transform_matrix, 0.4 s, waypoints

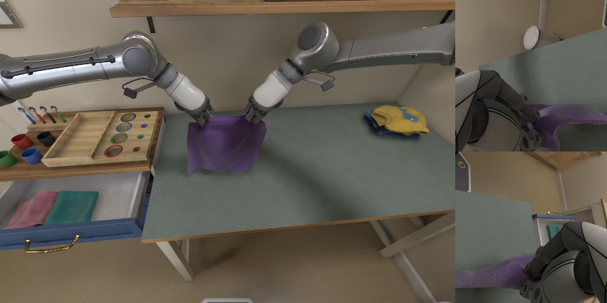R 619 -93 1049, 43 17 -89, -64 75 -17, 0, tips 19 50 131, 23 61 136, 7 60 134, -11 55 131. L 620 89 1045, 49 -12 -86, 53 83 18, 0, tips 18 -49 132, 27 -64 136, 6 -62 136, -11 -55 131. Base. Head 0 46. Camera 137 0 1400, 69 0 -72, 0 -100 0
right matrix: -0.638 -0.637 0.432 0.619 -0.636 0.753 0.171 -0.093 -0.434 -0.166 -0.885 1.049; gripper: 0.000; thumb: 0.019 0.050 0.131; index: 0.023 0.061 0.136; middle: 0.007 0.060 0.134; ring: -0.011 0.055 0.131
left matrix: -0.695 0.528 0.489 0.620 0.544 0.830 -0.123 0.089 -0.470 0.181 -0.864 1.045; gripper: 0.000; thumb: 0.018 -0.049 0.132; index: 0.027 -0.064 0.136; middle: 0.006 -0.062 0.136; ring: -0.011 -0.055 0.131
base: 0.000 0.000 0.000
head: 0.001 0.801

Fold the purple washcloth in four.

right matrix: -0.635 -0.651 0.416 0.589 -0.652 0.740 0.164 -0.094 -0.415 -0.167 -0.895 1.025; thumb: 0.022 0.079 0.114; index: 0.021 0.038 0.125; middle: 0.006 0.050 0.129
left matrix: -0.695 0.542 0.473 0.590 0.554 0.823 -0.129 0.088 -0.459 0.172 -0.872 1.022; thumb: 0.021 -0.079 0.115; index: 0.021 -0.039 0.125; middle: 0.006 -0.049 0.129
